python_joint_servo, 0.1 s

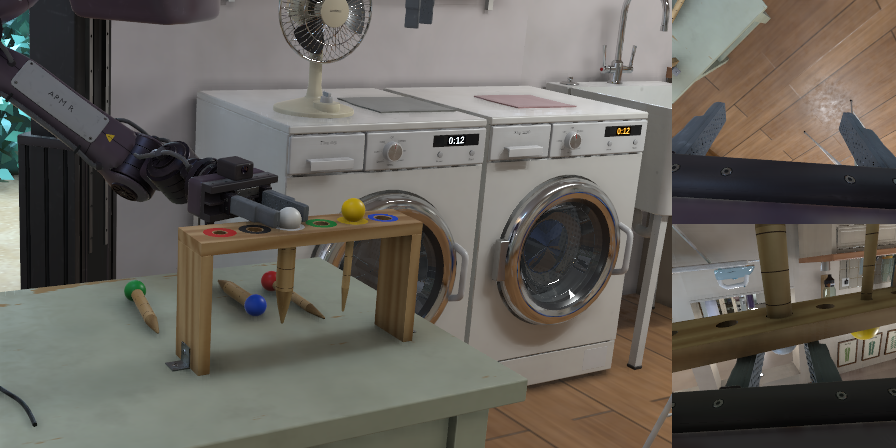R joints -32 48 -16 103 57 -11 45, 447 -488 953, 88 -48 -5, 48 88 1, 37. L joints 120 -1 -108 70 -84 34 159, 511 -37 1169, 0 0 -100, 0 100 0, 110. Torso joints 811. Camera 793 -1623 1267, -23 94 -26, 96 26 6
right.servo_j([-0.561, 0.831, -0.273, 1.793, 0.992, -0.191, 0.790])
right.gripper.move(0.037)
left.servo_j([2.093, -0.016, -1.879, 1.230, -1.463, 0.593, 2.767])
left.gripper.move(0.110)
torso.move(0.811)

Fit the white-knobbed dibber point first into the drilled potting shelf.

right.servo_j([-0.628, 0.854, -0.250, 1.867, 1.025, -0.206, 0.770])
left.servo_j([2.093, -0.015, -1.878, 1.231, -1.463, 0.593, 2.767])
